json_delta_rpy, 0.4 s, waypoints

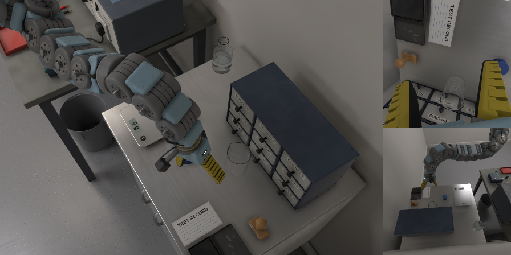R 456 -596 171, 13 -23 -97, -43 86 -26, 92. Camera 244 -933 1072, 25 44 -86, 86 -51 -2

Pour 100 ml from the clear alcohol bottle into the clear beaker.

{"arm": {"position": {"x": 30.8, "y": 36.8, "z": -15.4}, "rotation": {"roll": 0.7, "pitch": -5.0, "yaw": -3.0}}}
